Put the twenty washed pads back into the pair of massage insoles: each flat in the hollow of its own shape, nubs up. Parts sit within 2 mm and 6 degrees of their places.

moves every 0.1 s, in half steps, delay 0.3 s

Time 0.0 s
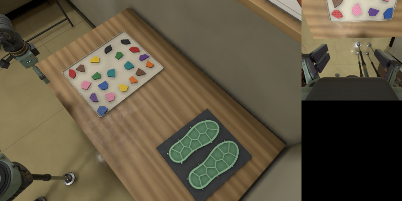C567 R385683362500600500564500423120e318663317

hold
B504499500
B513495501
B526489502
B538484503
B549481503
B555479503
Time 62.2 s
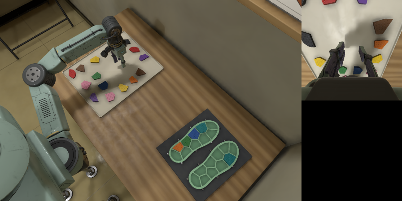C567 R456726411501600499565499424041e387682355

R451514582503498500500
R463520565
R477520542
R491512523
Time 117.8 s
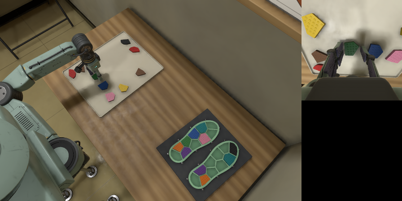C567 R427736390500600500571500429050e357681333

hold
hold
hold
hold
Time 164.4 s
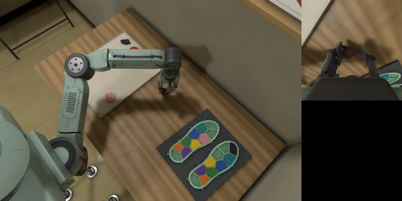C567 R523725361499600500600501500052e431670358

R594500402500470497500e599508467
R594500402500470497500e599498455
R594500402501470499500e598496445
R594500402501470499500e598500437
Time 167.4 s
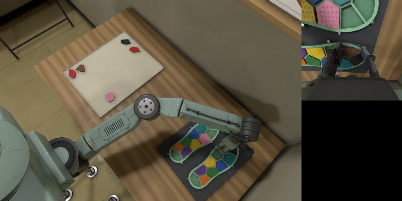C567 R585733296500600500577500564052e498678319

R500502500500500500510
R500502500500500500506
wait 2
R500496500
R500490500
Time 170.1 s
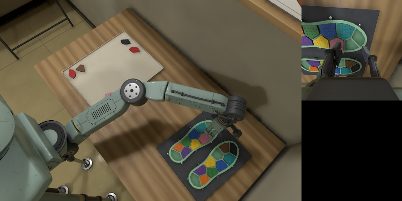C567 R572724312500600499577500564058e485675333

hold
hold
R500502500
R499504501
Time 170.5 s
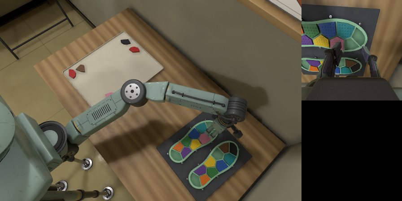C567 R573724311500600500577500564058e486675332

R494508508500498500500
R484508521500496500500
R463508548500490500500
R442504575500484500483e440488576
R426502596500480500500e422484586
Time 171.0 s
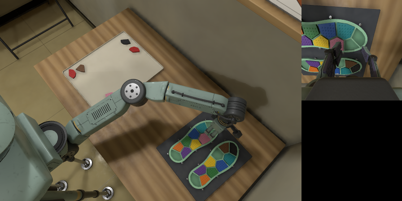C567 R572725312500600500577500564058e485675333

R417500604499478501500e413484583
R413500608499478501500e408486577
R416498606499478501500e410490566
R416500608499478501500e411492557
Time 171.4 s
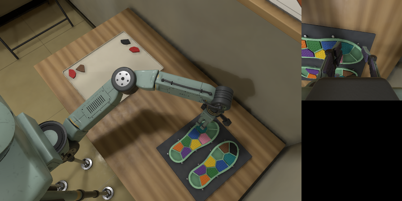C567 R559727329501600500568499573051e469672352

R416502608500478503500e411494549
R416500608500478503500e413494540
R414500610501476501500e412496536
R414500610500476500500e415498531
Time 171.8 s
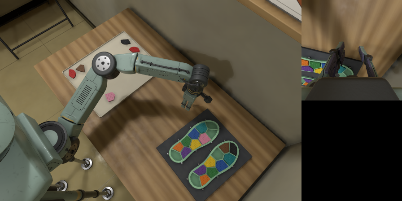C567 R542727351501600499556500583041e450670365

R417500604499478501500e422502524
R417500607500478503500e428502518
R416500608501478501500e429502514
R417500604500478500500e436502510
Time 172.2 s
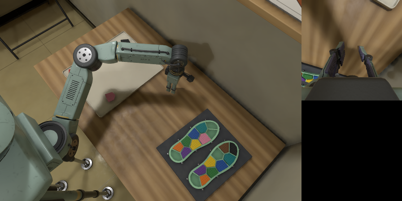C567 R524727374501600500541500591041e431670371

R414500607500478500500e441504508
R416500608501478501500e449504505
R417500607501478501500e458510505
R419502606501478501500e467510504
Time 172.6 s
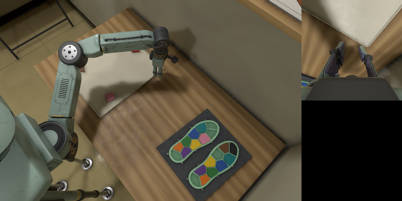C567 R509727393501600500528500596041e420670373

R414502610500476500500e473510504
R417500604500478500500e484510504
R419500603501478501500e493514504
R424508597501480501500e504516504
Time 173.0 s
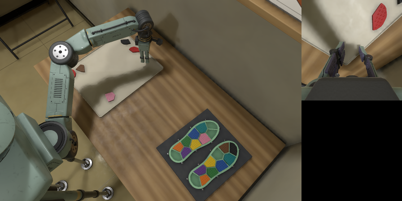C567 R489727419500600500510500600041e410673375

R432514587501482501500
R447518569501486501500
R464520549503490500500
R483516528503494500500
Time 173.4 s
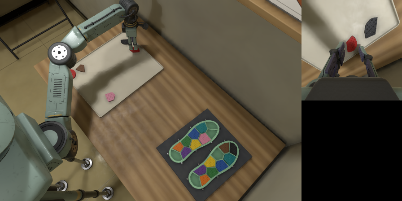C567 R472728440500600499494501600041e410677376

R493508513
R499504504
hold
R500500500
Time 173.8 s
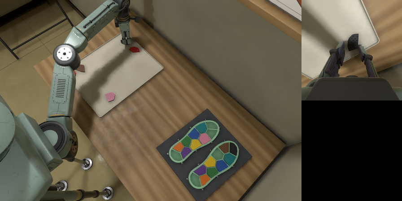C567 R465731449501600499488501599041e412680377

hold
hold
hold
R501508499
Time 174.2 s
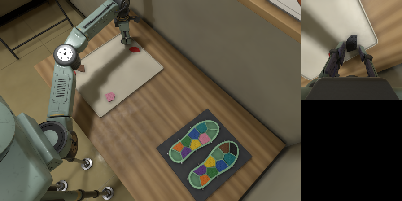C567 R465731449500600500488500599041e412680377

R501516499
R499520499
R499518499
R500512500
R501508501
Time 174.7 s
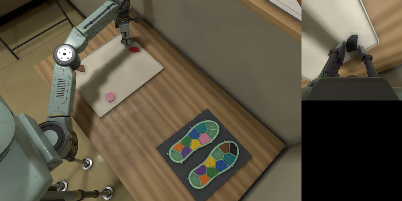C567 R465733449500600500488500599041e411681377

hold
hold
R500500500500500500484
hold
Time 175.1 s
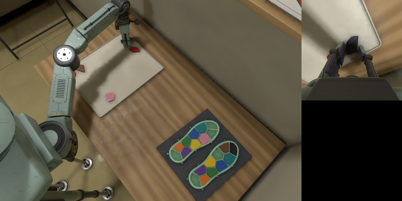C567 R465736449500600500488500599041e410682377

hold
hold
hold
hold
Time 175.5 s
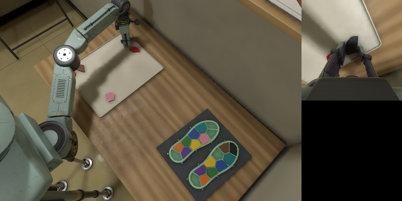C567 R465736449500600500488500599034e410682377

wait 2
R501490499
R501480499500502500500
R506462492500506500500
R514454480500514500500e503472494
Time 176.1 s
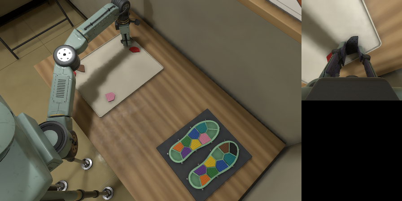C567 R465736449500600500488500599033e410682377

R537460455500534500500e494468491
R561476428500554500500e490474493
R576490409499568501490e493486496
R584496397499576501500e500490497
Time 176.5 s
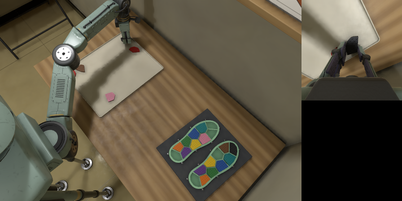C567 R467728446500600500496500600033e410677376

R587498394497580500500e511494497
R587500397499578499500e521496499
R587500397499578499500e531500500
R588500393497580500500e541502499
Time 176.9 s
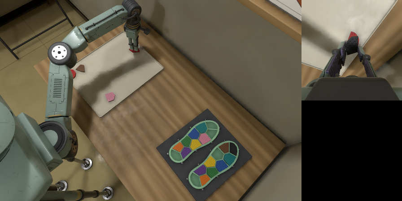C567 R483726427499600501545499589033e410674375

R586500396499578501500e548504497
R587500394499578499500e557506498
R588500396499578499500e562508495
R587500394500578500500e569508491
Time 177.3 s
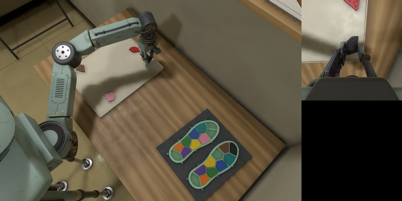C567 R501726405500600500586500550033e418674375

R588500393500578500500e578506485
R588500396500578500500e581506479
R588500396499580499500e585508475
R587500397499578499500e585510469
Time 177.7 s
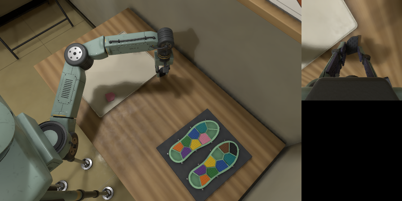C567 R517726386500600500600500503033e428675374

R587500394499580499500e592510462
R586500396500578500500e592510454
R587500394501578499500e592508445
R587500394500578497500e591510438
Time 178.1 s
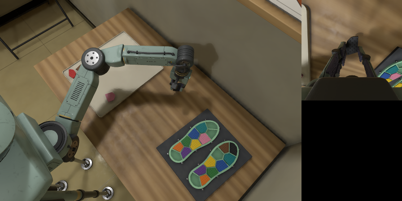C567 R538726361500600500582500442033e451677366

R583500402499574499500e585512433
R577502407499570499500e578506428
R566506421501560499500
R556508434501550499500
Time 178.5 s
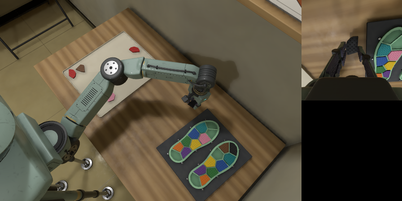C567 R556725339500600500538500407033e471679353

R541514454500536497500
R527516470500524497500
R514512486500514497500
R507506493500506500500
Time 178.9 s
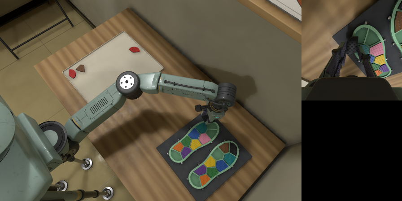C567 R569727323499600500497500400033e483681340

hold
R500500500500500500500
R499500501
hold
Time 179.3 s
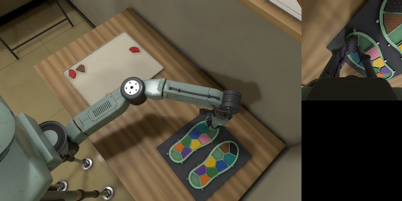C567 R572729320500600500488500401033e484682338

hold
hold
R500504500
R500510500
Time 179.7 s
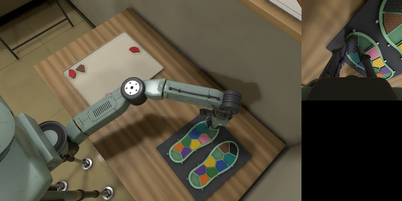C567 R572729320500600500488500401033e484682338

R500514500
R500514500
R500514500
R500512500
hold
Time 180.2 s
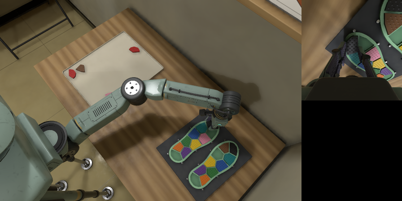C567 R572731320500600500488500401033e484683338

R500502500
R500502500
hold
hold
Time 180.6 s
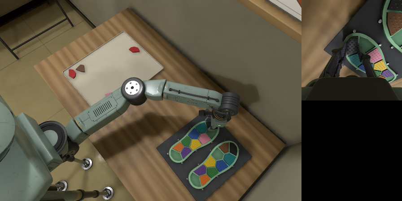C567 R572733320500600500488500401033e484684339

R500502500500500500510
R500502500500500500506
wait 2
R501498501
R501492501
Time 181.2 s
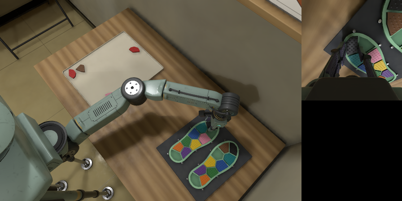C567 R572733320500600500488500401039e484684339

R494482503500498500500
R486472506
R463470517500494500500e467476535
R432478534500488500500e439474566
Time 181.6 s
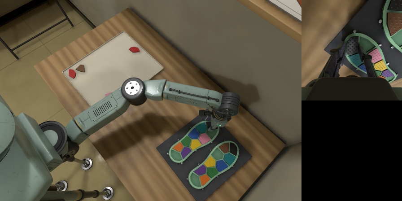C567 R572732320500600500488500401039e484684339

R402486552500482500521
R386494559499478501500
R382498557499478501500e391494586
R377500560499478501500e385492577
